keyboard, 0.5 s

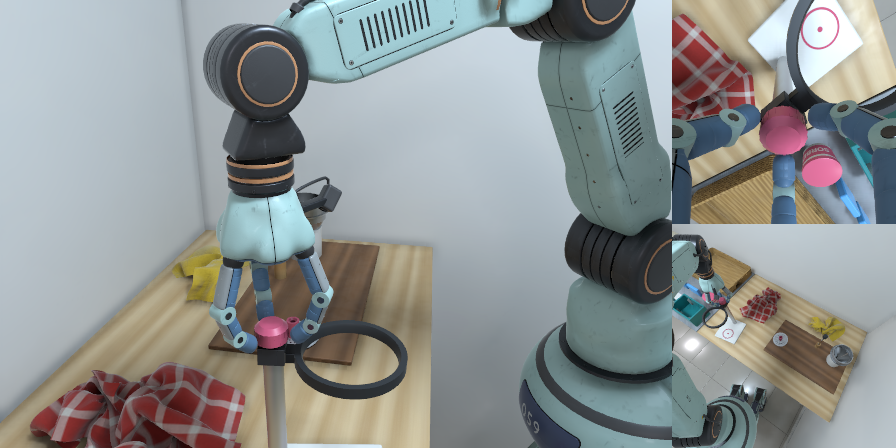R -66 295 440, 1 100 0, 31 0 -95, 40, tips 0 -28 146, 25 14 146, -25 14 146. Base. Camera 535, 0 38 92, 100 0 0

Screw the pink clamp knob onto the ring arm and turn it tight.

> q63 l1 x9 thumb 0 5 0 index -4 -2 0 middle 4 -2 0
